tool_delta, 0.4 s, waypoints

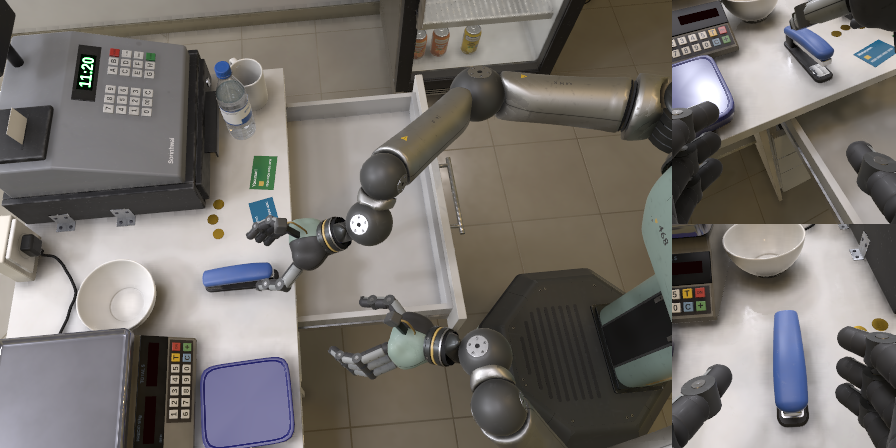R -167 939 351, -83 56 -6, -8 0 100, 75, tips 0 -47 145, 23 45 147, 0 45 147, -23 45 147. L 2 938 220, -81 51 28, 39 11 91, 90, tips 0 55 145, 23 -53 147, 0 -53 147, -23 -53 147. Camera 1855, -3 91 41, 100 3 0

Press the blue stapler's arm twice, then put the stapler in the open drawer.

R492501512501500499493t500504500i500495500m500495500r500495500 L500499502500500500501t500500500i500500500m500500500r500500500
